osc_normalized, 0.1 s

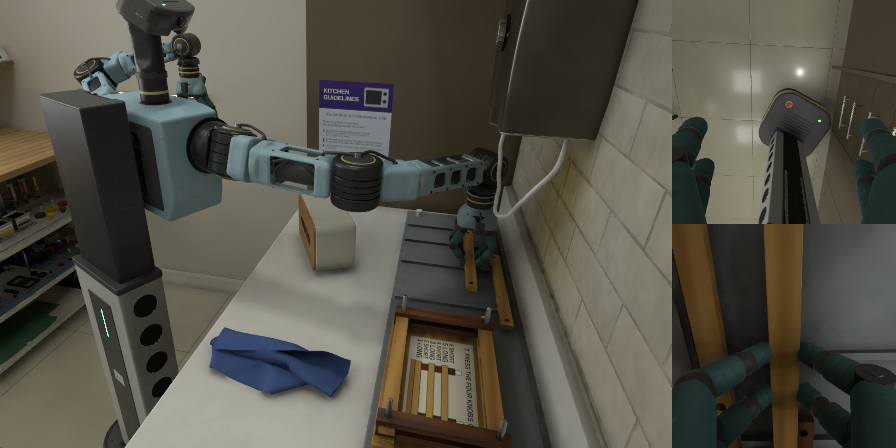R 405 -643 44, 0 0 -100, -43 90 -1, 15, tips 18 -15 130, 19 16 130, -19 16 130, -19 -15 130. L 323 259 222, -1 0 -100, 48 -88 0, 112, tips 19 66 131, 19 -66 131, -19 -66 131, -19 66 131. Base. Camera -486 -946 563, 70 55 -45, 63 -78 2

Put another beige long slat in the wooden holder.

[-0.128, 0.023, 0.046, 0.000, 0.000, 0.000, 0.99, 0.000, 0.000, 0.000, 0.000, 0.000, 0.000, 0.000, 0.000, 0.000, 0.000, 0.000, 0.000, 0.000, 0.000, 0.000, 0.000, 0.000, 0.000, -1.00, 0.000, 0.000, 0.000, 0.000, 0.000, 0.000, 0.000, 0.000, 0.000, 0.000, 0.000, 0.000, 0.000, 0.000, 0.000]
